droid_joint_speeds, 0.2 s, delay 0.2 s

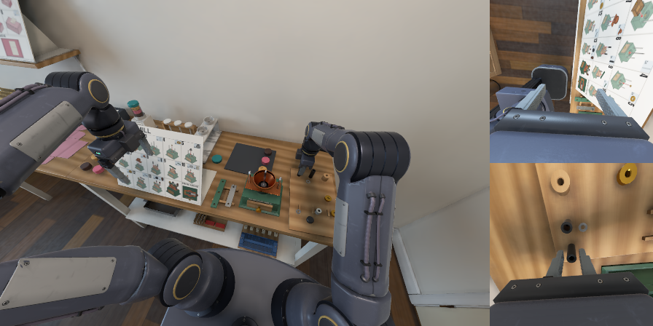R joints -29 53 -31 74 5 60 96, 567 -120 55, 0 0 -100, -100 0 0, 30. L joints -13 -16 -26 98 -26 92 76, 271 408 281, -1 -1 -100, 100 0 -1, 100. Torso joints 498. Base. Camera 47 20 657, 63 16 -76, 24 -97 0

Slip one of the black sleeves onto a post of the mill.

[0.00, -0.02, 0.00, 0.03, 0.00, -0.03, 0.00, 1.00, 0.00, 0.00, 0.00, 0.00, 0.00, 0.00, 0.00, 0.09, 0.000, 0.000, 0.000, 0.00]
